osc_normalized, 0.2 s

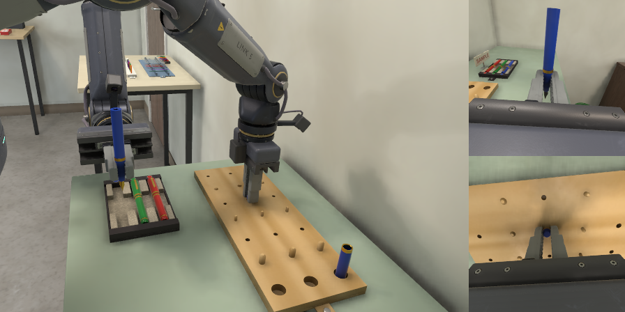R 611 -124 14, 0 0 -100, 0 -100 0, 12. L 370 -197 135, 0 -100 0, -100 0 -1, 10. Base. Camera 347 -657 374, 35 83 -43, 93 -36 6

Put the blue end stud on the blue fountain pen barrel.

[0.000, 0.001, 0.019, 0.000, 0.000, 0.000, 1.00, 0.000, 0.000, 0.000, 0.000, 0.000, 0.000, 1.00, 0.000, 0.000, 0.000]
